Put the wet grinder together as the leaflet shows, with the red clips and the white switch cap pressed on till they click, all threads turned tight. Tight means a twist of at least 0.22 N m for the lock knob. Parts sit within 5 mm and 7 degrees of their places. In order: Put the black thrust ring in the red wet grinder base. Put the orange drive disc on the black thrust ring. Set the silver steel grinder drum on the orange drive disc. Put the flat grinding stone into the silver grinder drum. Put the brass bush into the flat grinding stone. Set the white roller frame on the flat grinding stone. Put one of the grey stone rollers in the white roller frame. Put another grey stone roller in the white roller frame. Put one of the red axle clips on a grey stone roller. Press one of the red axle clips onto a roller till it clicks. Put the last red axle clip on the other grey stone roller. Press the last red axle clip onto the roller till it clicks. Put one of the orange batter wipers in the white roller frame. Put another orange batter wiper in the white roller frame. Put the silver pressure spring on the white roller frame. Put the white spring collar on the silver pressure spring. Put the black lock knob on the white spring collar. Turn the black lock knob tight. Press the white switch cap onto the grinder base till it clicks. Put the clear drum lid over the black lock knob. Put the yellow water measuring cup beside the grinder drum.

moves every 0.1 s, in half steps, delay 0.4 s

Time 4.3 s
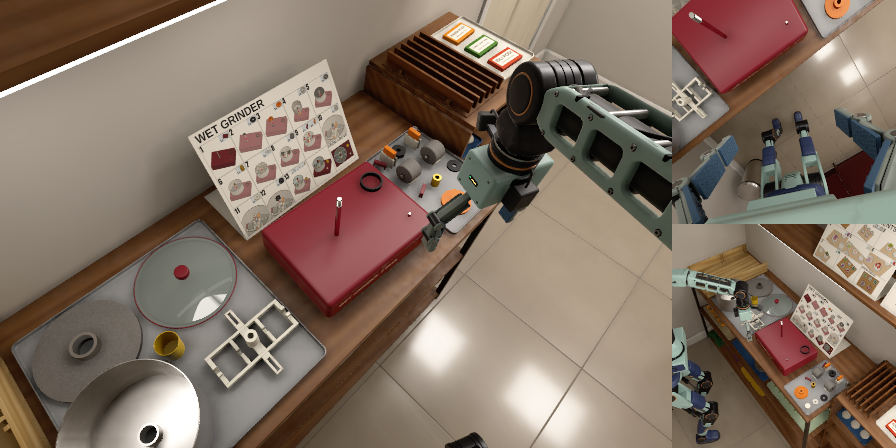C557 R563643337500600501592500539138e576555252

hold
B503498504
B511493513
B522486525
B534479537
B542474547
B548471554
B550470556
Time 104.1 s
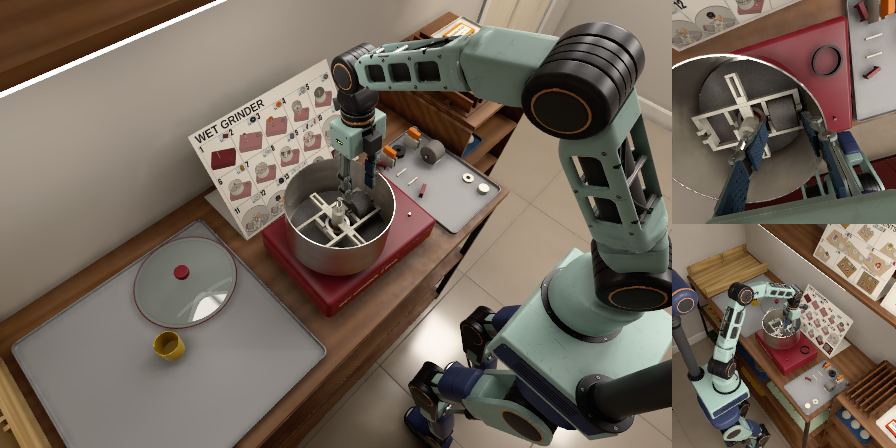C557 R523677388509599490576500565055e571572338

R580516594504498503500
R580530592506498503500
R576546589506498503500
R571556585505498505500
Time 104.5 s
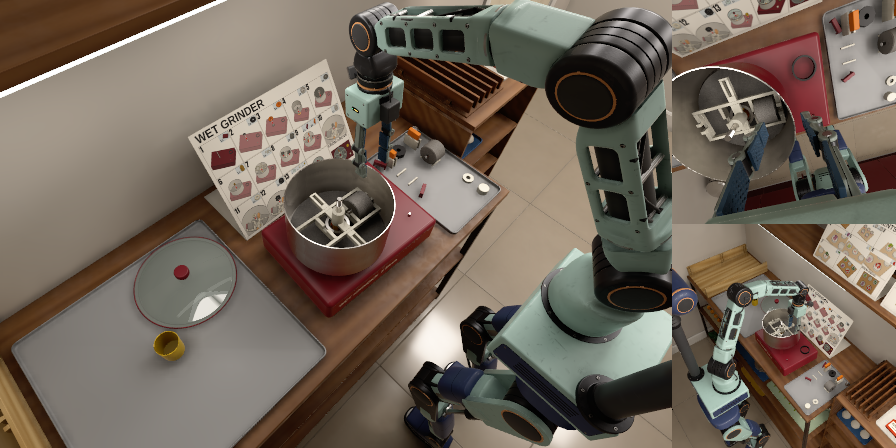C557 R531667398508599490575500566055e577568339

R573564585505498505500
R571562583506498503500e498528554
R570562580506498503503e498532558
R570564580506498503500e507536564
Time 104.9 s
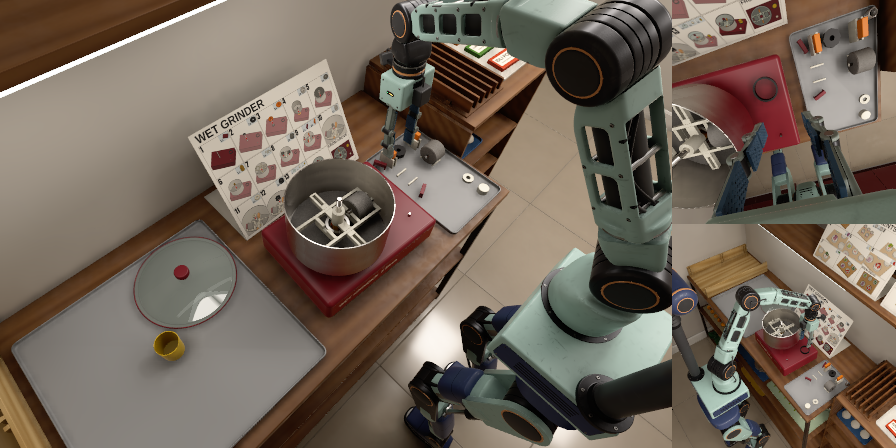C557 R548675418506600494574500567058e580569349

R571564583505498505500e515540569
R570562580
R566560576506500503500
R559554571506500503500
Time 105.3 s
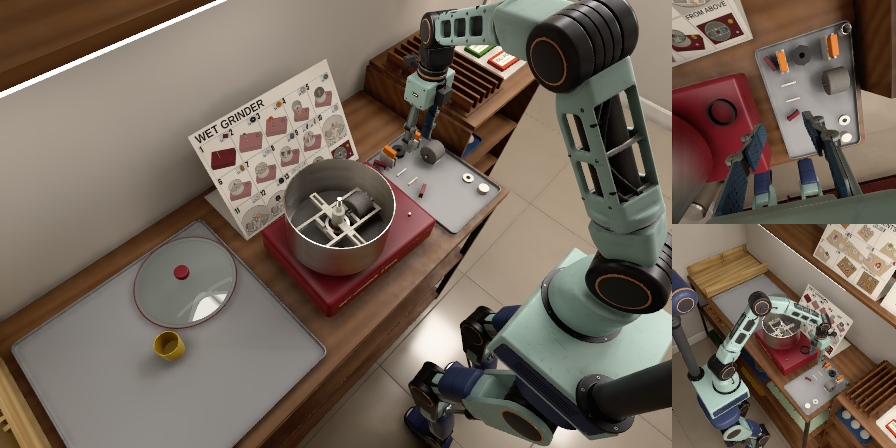C557 R564688436503600497573500568061e580576362

R543538552
R526524532
R510510514
hold
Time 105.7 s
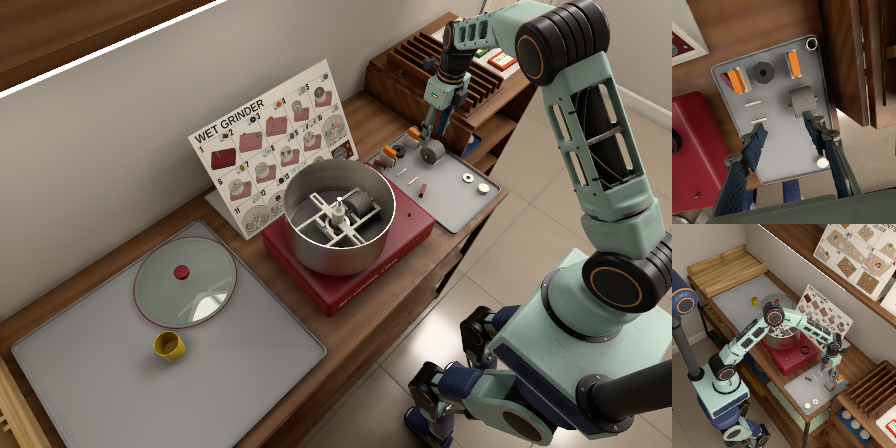C557 R579702453501600499573500569061e584585377

hold
R500500500
R500502500
R500510500500498500500
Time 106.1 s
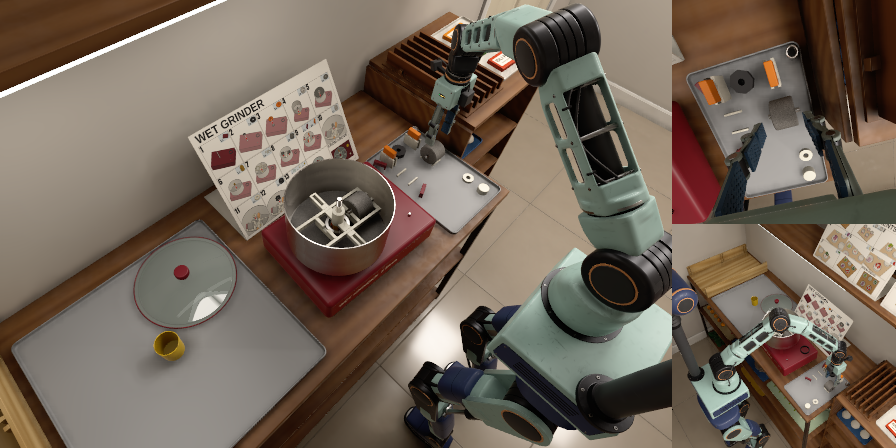C557 R584706459500600500573500569061e587591384

R500520500
R502534500
R502540500
R500536500
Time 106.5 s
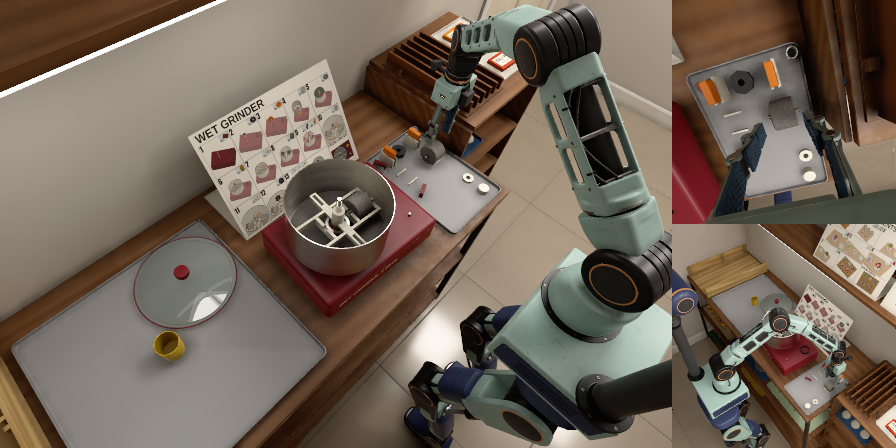C557 R584707459500600500573500569061e587591384

R500526500
R500514500
hold
hold
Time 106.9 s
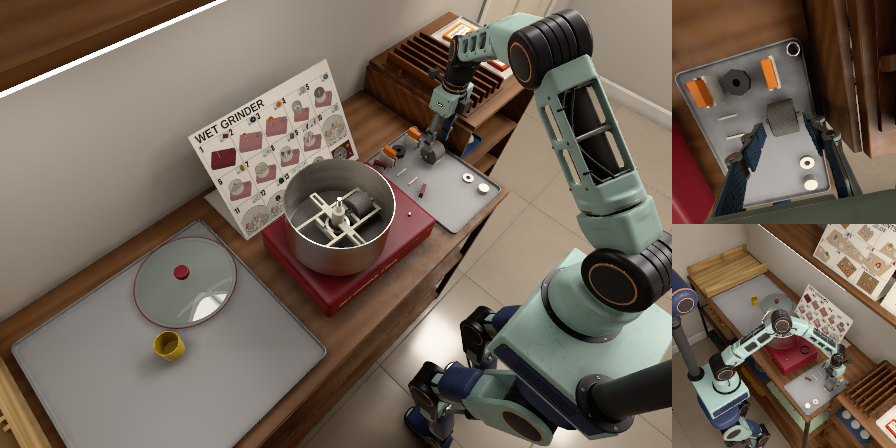C557 R584714459500600500572500569061e587594386

hold
R500500500500500500473
hold
hold
hold
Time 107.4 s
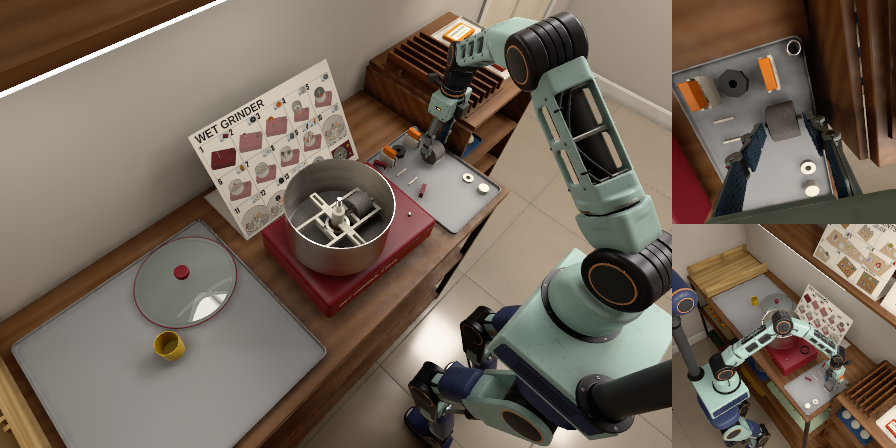C557 R584717459500600500572500569061e587596388

hold
hold
hold
hold
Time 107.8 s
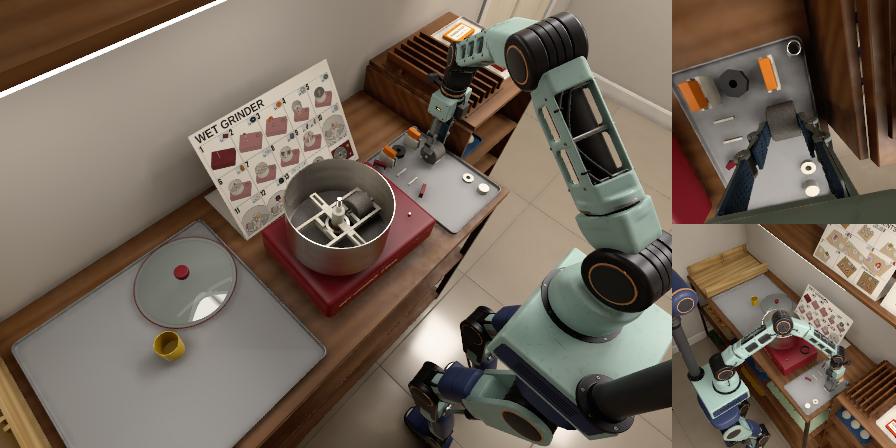C557 R584717459500600500572500569044e587596387

R500484500
R498466500
R493436493
R484414482
R463410461e485446445
R446418442498500500500
R433426428496502497500
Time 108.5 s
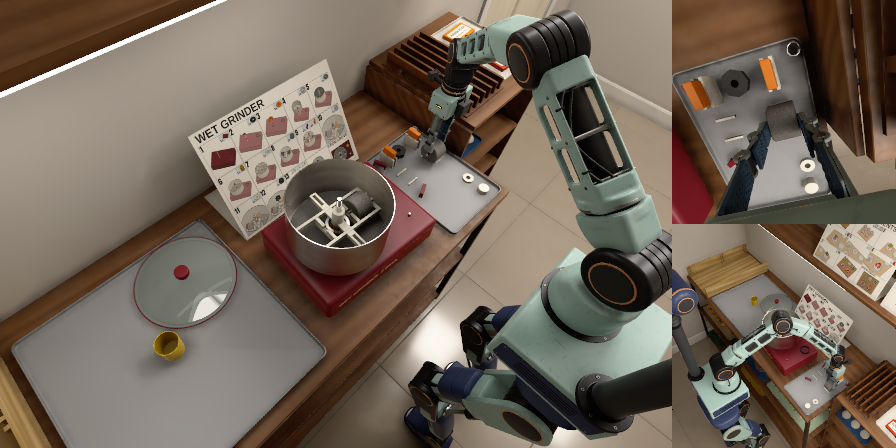C557 R584713459500600500572500569044e587594386

R433430428
R430428426496500497500
R430428424496500497500
R432430426496502497500
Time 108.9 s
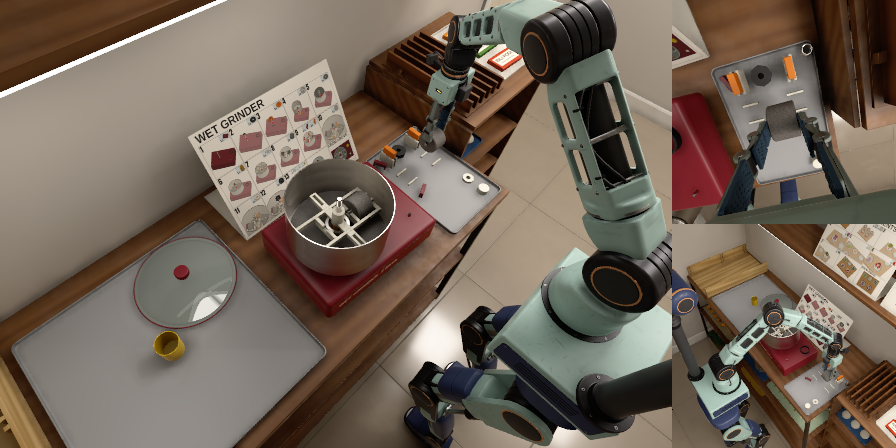C557 R577696451500600500572500569044e585583375

R430430426496502497500
R430430426496502497500
R431432428496502497500
R430434426496502497500e494486455
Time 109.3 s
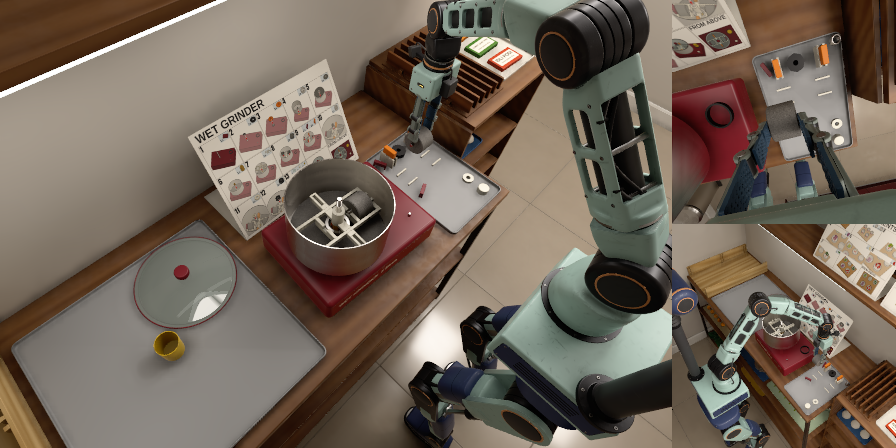C557 R562681435502600498573500569044e583573360

R428438423496500497500e492492456
R424450421496500497500e489496464
R421462416496502497500
R419478412496502497500
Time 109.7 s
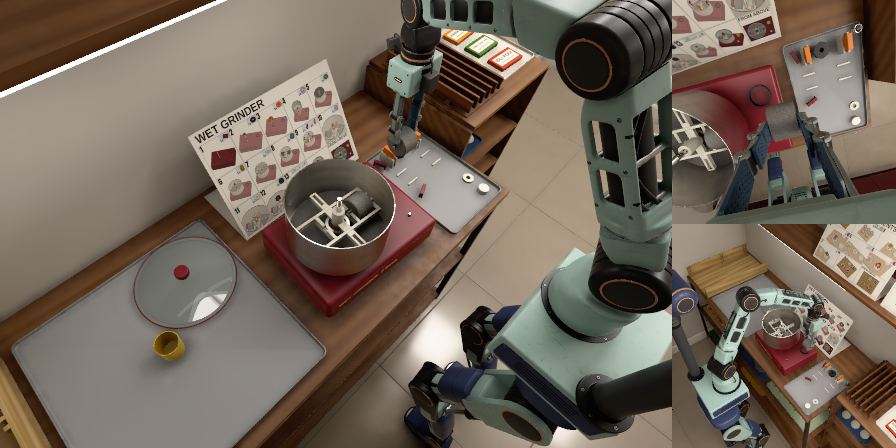C557 R547666419504600496574499567044e583567348

R418488410496502497500
R417496412496502497500
R417500412496502499500
R421502414496502499500
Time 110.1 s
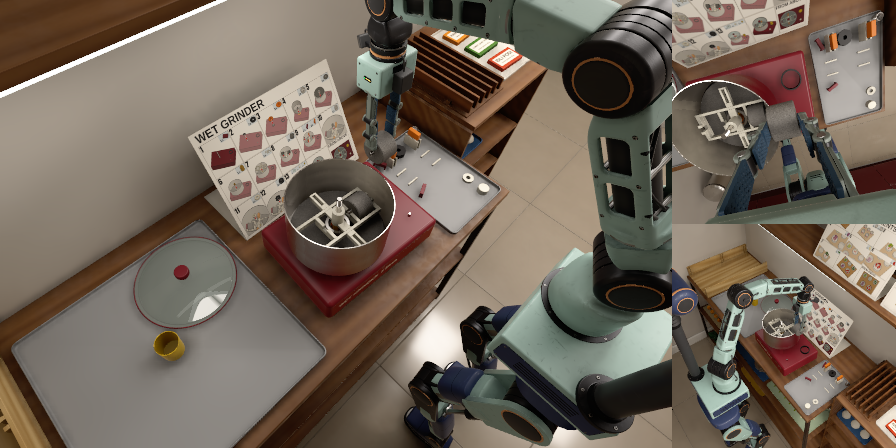C557 R531655402506600494575499567044e581566340

R427504419
R442524437498500500500
R460548456e466524483
R479574477498500500500
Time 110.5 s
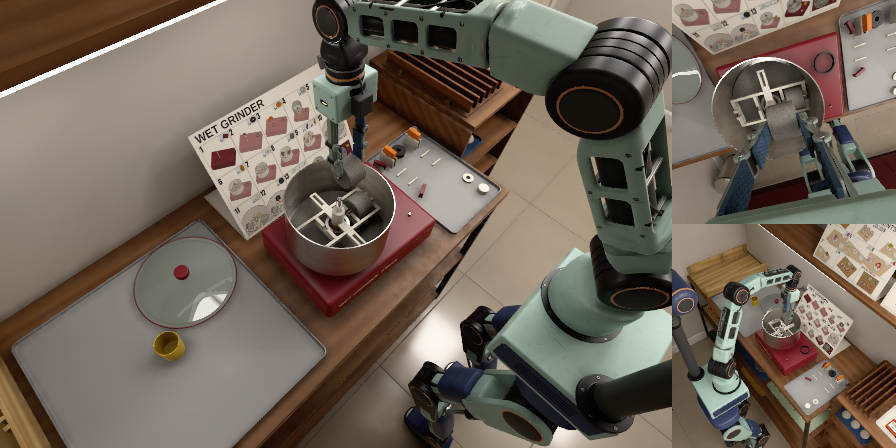C557 R513654383508599492575499566044e574569334

R490586488
R496570497
R500542500
R502518498
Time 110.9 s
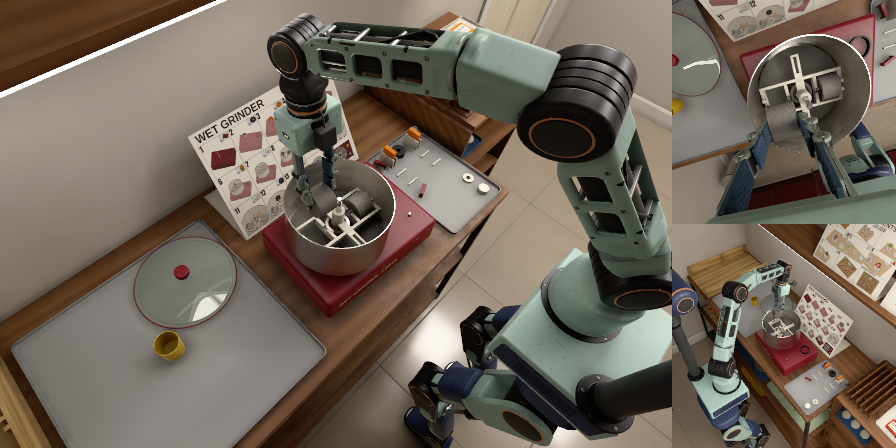C557 R500660368509599490576499565044e567574330

R502504500
hold
hold
hold
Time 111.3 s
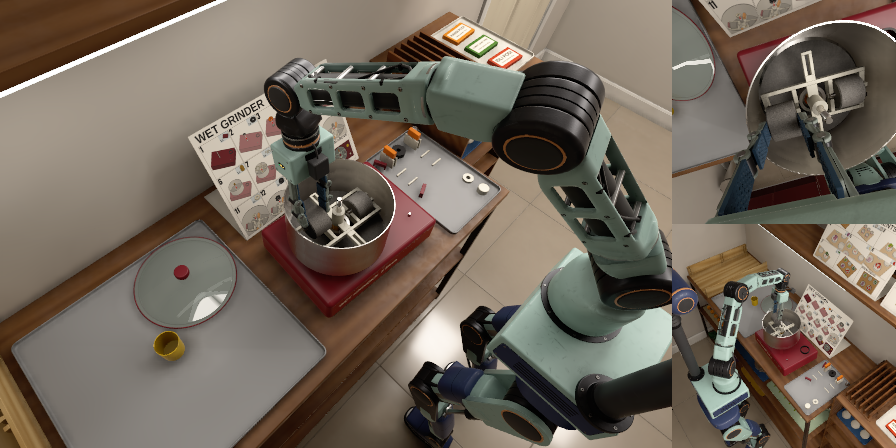C557 R498675367509599490576500565044e563578330

R502506500
R502518498
R502530498
R500538500
R500536500
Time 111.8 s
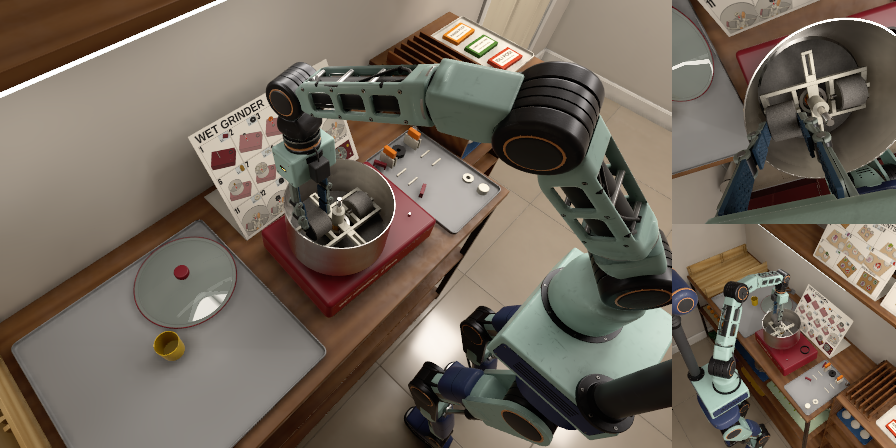C557 R498676367509599490576500565044e563578330

R500528500
R502520500
R502516500
R500510500
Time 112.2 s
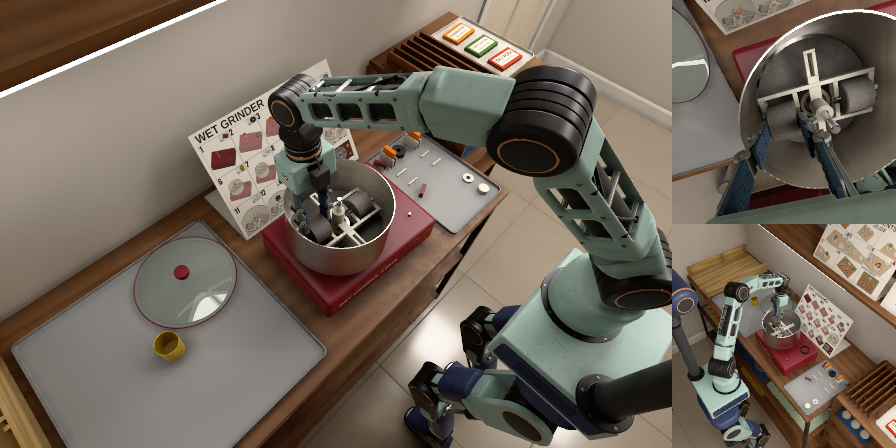C557 R499682367509599490576500565044e561580331

hold
hold
R500500500500500500510
hold
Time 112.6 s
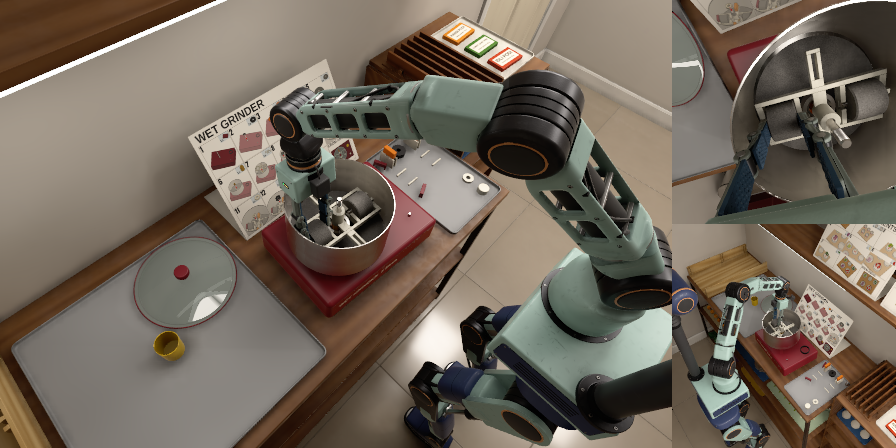C557 R499688367509599490576500565044e559581331

hold
hold
hold
hold
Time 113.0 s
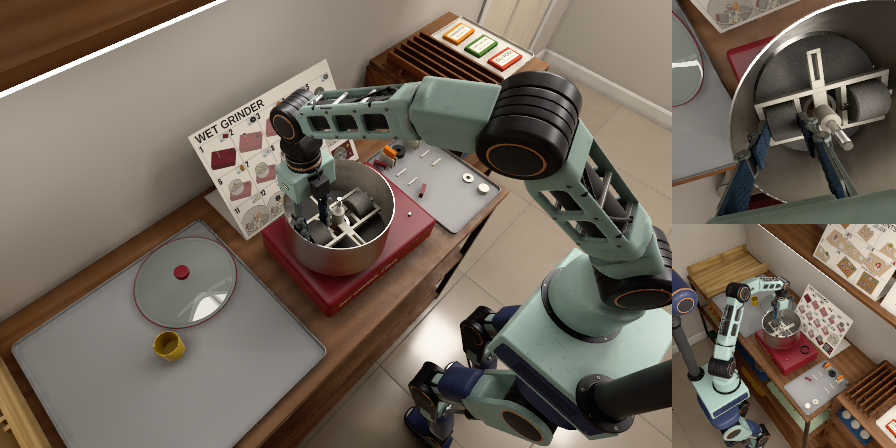C557 R499688367509599490576500565046e559582331

R500486500
R500464500
R500432500
R504412503
R516414512500498500500
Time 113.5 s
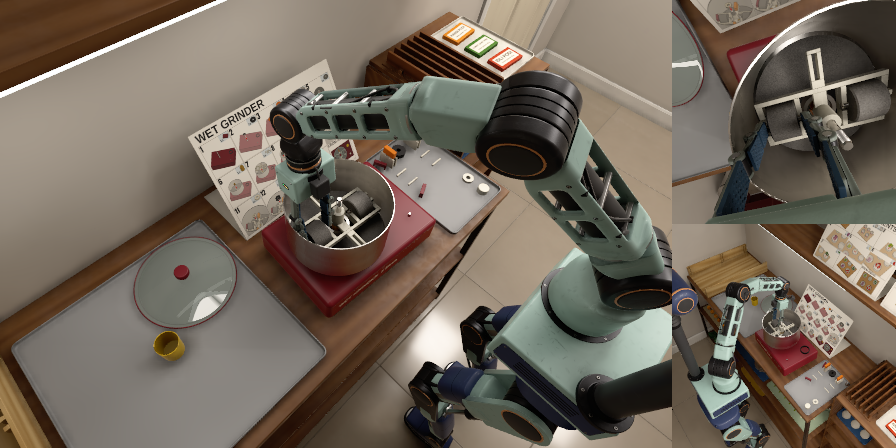C557 R499688367509599490576500565054e559582331

R535434527500496500500
R562464549502492502500e540468506
R584486566502488502500
R598496576502484502500
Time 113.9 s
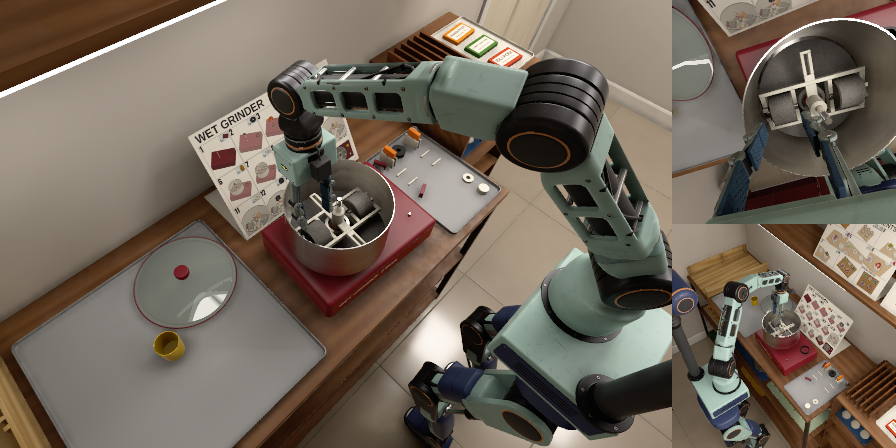C557 R499672367509599490576500566055e563577331

R602500581504480503500
R598502576504478503500
R598506576505478505500
R598522576505478505500
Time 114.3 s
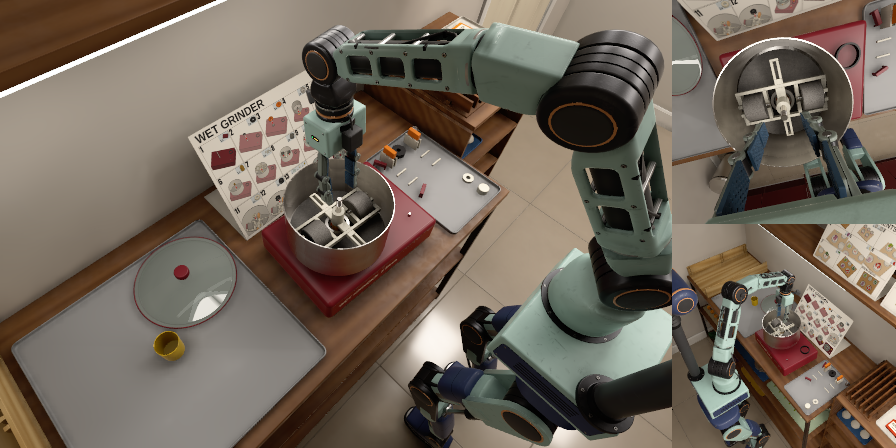C557 R514666379508599492571500571055e572570332

R593542572503480505500
R582564566504482503500
R574580561504482503500e491514537
R567590552502486502500
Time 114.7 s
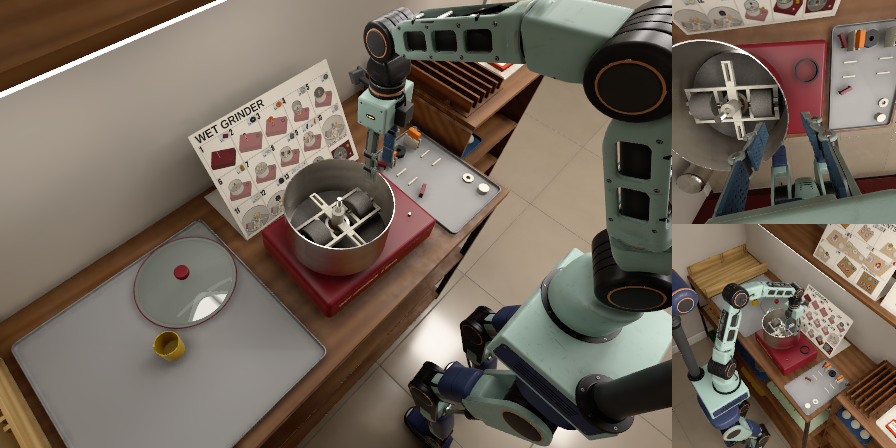C557 R536667396505600496558501581055e584564337

R566596550502488502500
R564596549504488503500
R562596549504490503500
R560592545502492502500
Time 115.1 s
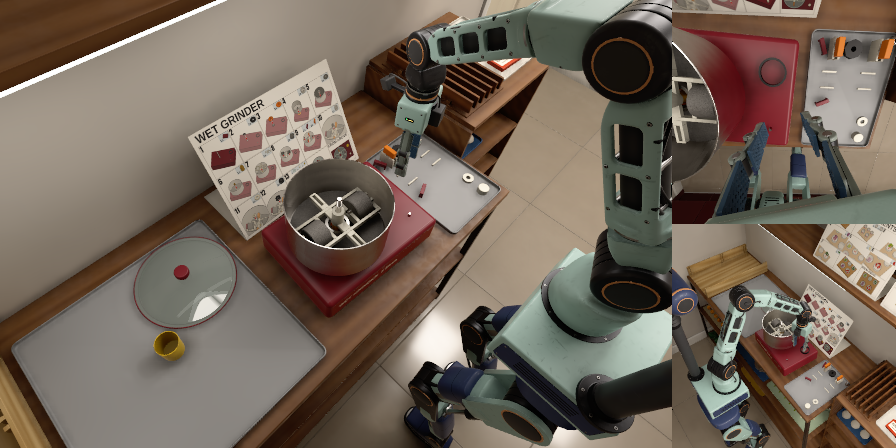C557 R553682409503600498547501589055e587564344

R555584542502492502500
R540562532
R526538520502498502500
R511516508
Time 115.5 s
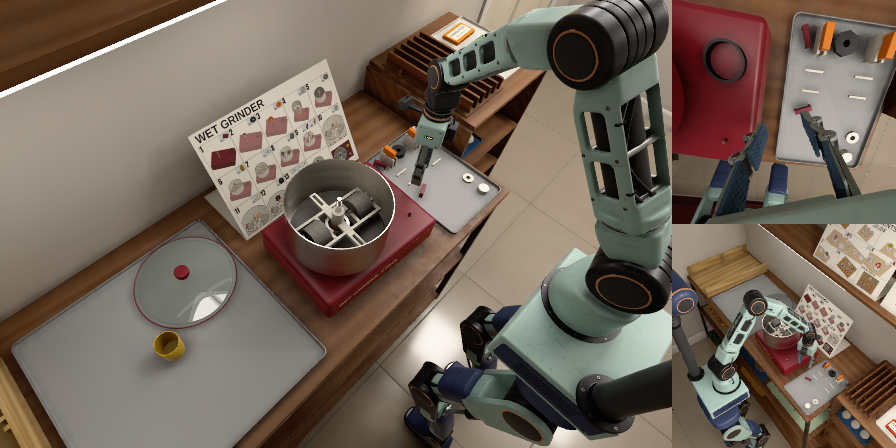C557 R567703420501600499539500592055e584571358

R504504503502500500500
hold
hold
R500510498
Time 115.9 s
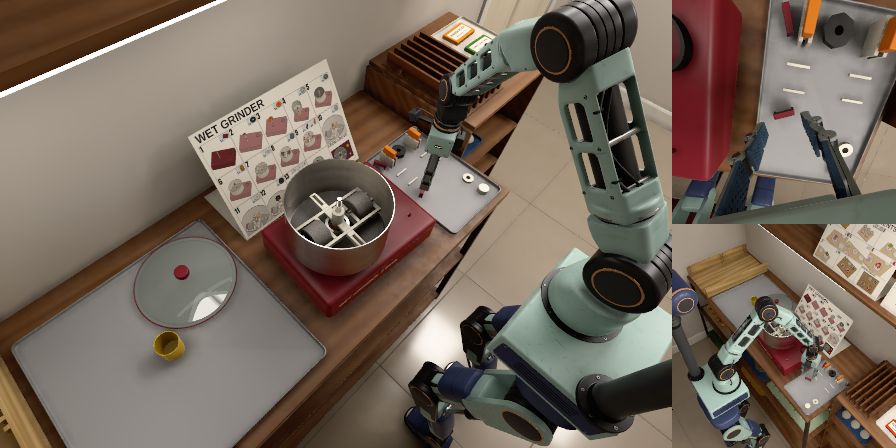C557 R575714426500600499536501593055e585578370

R498520498
R498534498
R498540500
R500536500
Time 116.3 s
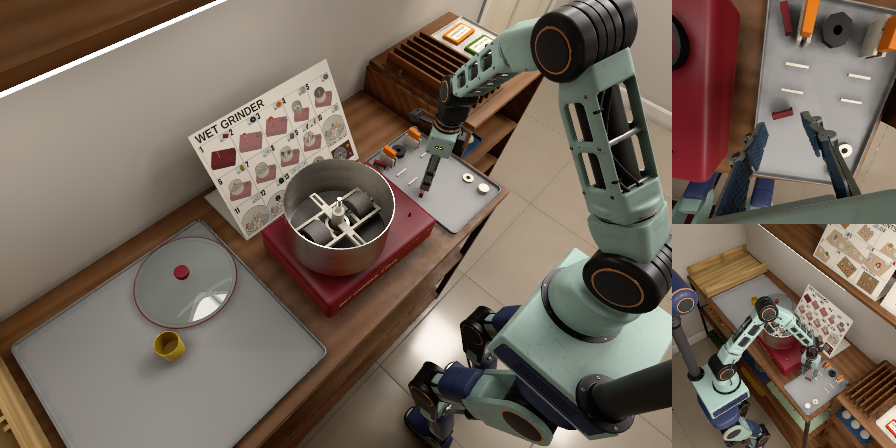C557 R575715426500600500536500593055e585578370

R500524500
R500512500
R500504500
hold
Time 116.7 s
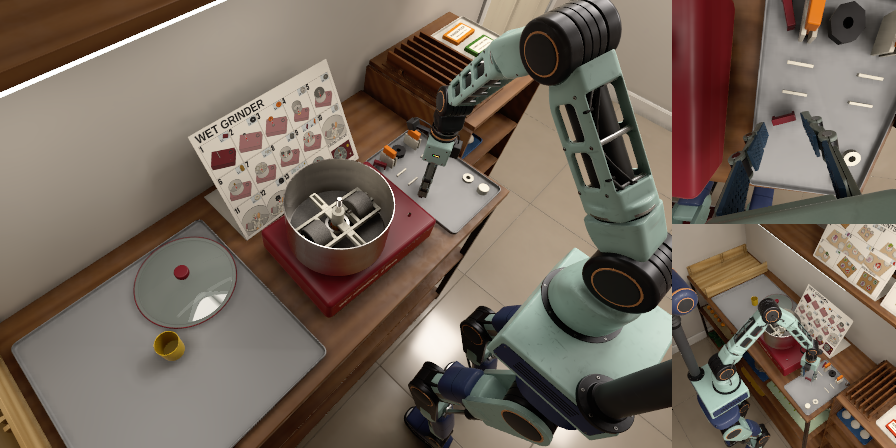C557 R575722426500600500536500593055e584582373

hold
R500500500500500500472
hold
hold
hold
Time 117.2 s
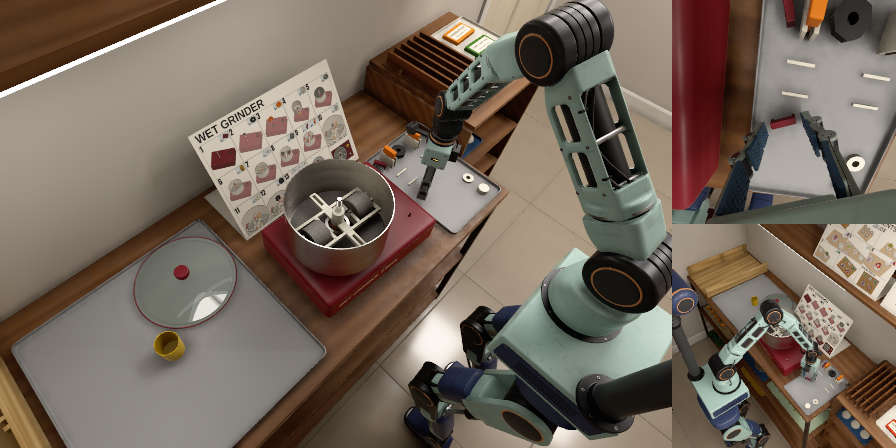C557 R575725426500600500536500593055e583584375

hold
hold
hold
hold
